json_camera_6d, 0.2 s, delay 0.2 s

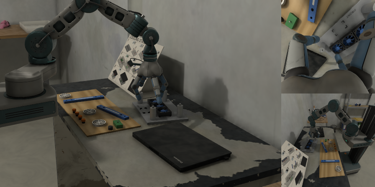R 40 9 1642, 0 95 32, 95 -9 29, 76, tips 0 -47 157, 124 0 138, 0 47 158, -124 0 138. Base. Camera 641, 1 -95 -32
{"arm": {"position": [0.040, 0.009, 1.642], "rotation": [-0.301, -0.301, 0.905, 0.953, -0.093, 0.287], "gripper": 0.076, "thumb": [0.000, -0.047, 0.157], "index": [0.124, 0.000, 0.138], "middle": [0.000, 0.047, 0.158], "ring": [-0.124, 0.000, 0.138]}, "base": [0.000, 0.000, 0.000]}

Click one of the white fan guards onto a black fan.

{"arm": {"position": [-0.080, 0.022, 1.600], "rotation": [-0.376, -0.295, 0.878, 0.927, -0.111, 0.359], "gripper": 0.076, "thumb": [0.000, -0.048, 0.158], "index": [0.124, 0.000, 0.138], "middle": [0.000, 0.047, 0.158], "ring": [-0.124, 0.000, 0.138]}, "base": [0.000, 0.000, 0.000]}
